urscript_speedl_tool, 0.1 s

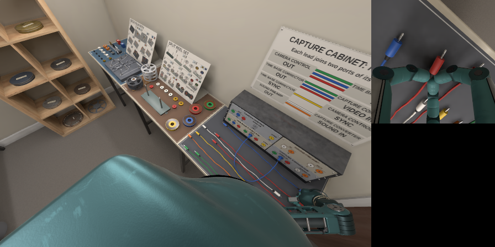R 526 747 31, 0 100 0, -66 0 -76, 3, tips 0 -15 136, 10 6 135, -3 2 136. Base. Camera 1614, 0 84 55, 100 0 0

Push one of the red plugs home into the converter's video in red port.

speedl(in_tool([-0.032, -0.010, -0.100, -0.08, 0.30, -0.48]), a=5)
rq_move(255)
set_thumb([0.000, 0.000, 0.000])
set_index([0.000, 0.000, 0.000])
set_middle([0.000, 0.000, 0.000])
set_base([0.000, 0.000, 0.00])
